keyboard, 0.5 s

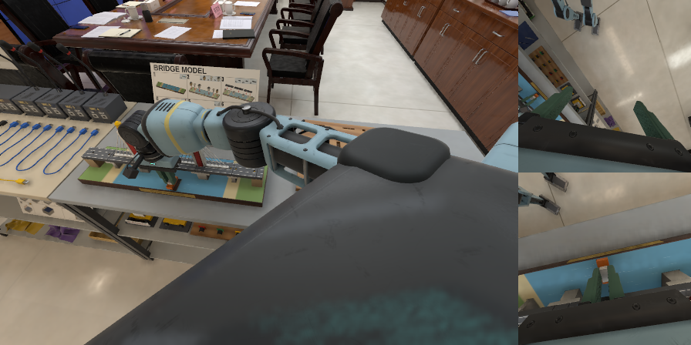R -292 526 394, 1 100 0, -99 1 15, 13. L -421 214 -29, 0 100 0, -79 0 -62, 110. Base. Head -38 51. Camera 1394, 0 78 63, 100 0 0

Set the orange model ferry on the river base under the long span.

R> d2 f4 w2 x13
